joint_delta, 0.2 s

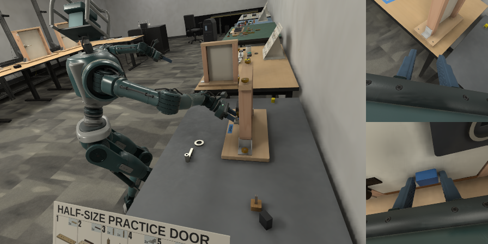R joints 69 50 -93 88 17 -71 102, 607 -394 827, 64 -52 -57, -64 -77 0, 46. L joints 106 77 -104 125 51 -52 57, 524 305 1031, 82 -8 -57, -10 -100 1, 39. Torso joints 355. Base. Camera 37 -1207 1378, 28 83 -48, 91 -39 -14

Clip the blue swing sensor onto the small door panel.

R501507502522499484503500 L500501500500500500500500 B500500500
